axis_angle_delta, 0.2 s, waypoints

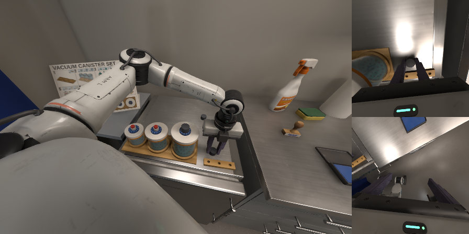R 400 -300 245, 0 0 -100, -11 -99 0, 128. L 461 113 19, 0 0 -100, 53 -85 0, 32. Base. Head 40 42. Camera 134 54 479, 57 48 -67, 64 -76 0

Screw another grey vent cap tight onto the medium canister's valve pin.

right position: 0.0 0.0 0.0
left position: 0.0 0.0 0.1; gripper: 2.4
base: 0.0 0.0 0.0
head: -0.1 0.0
